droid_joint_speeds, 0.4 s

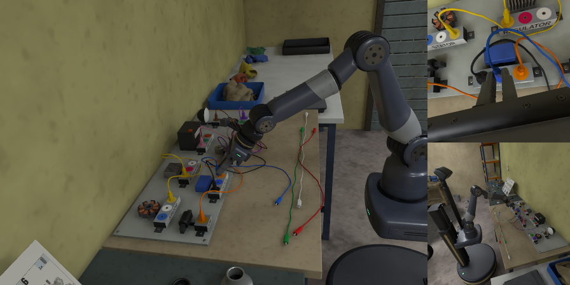R joints -18 33 80 -15 28 22, 649 165 80, 63 8 -77, 12 -99 0, 12. Torso joints 392. Base. Camera 372 1089 684, 26 -85 -46, -96 -24 -11

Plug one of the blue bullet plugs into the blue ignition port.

[0.01, 0.06, 0.02, -0.02, -0.10, 0.06, 1.00, 0.000, 0.000, 0.000, 0.000]
